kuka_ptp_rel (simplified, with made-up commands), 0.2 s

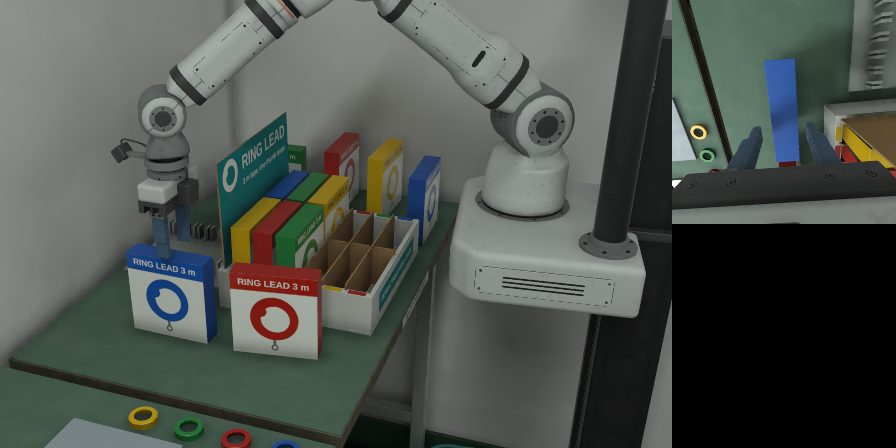R joints -26 45 85 0 50 33, 615 266 169, 0 0 -100, -12 -99 0, 54. Torso joints 579. Base. Camera 98 1380 772, 19 -88 -43, -98 -22 1

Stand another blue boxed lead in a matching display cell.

PTP_REL {A1 0.02, A2 0.31, A3 -0.53, A4 -0.17, A5 0.52, A6 0.47}
